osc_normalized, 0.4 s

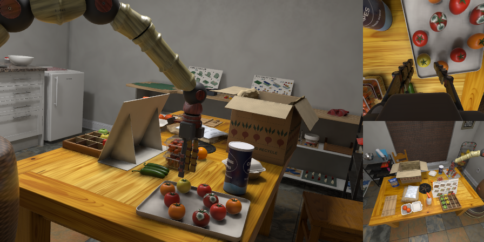R 686 -289 874, 0 0 -100, -96 -27 0, 62. Base. Camera -201 -967 1302, 76 62 -22, 65 -76 11

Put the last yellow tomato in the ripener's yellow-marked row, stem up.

[-0.007, -0.008, -0.136, 0.000, 0.000, 0.000, 0.06, 0.000, 0.000, 0.000]
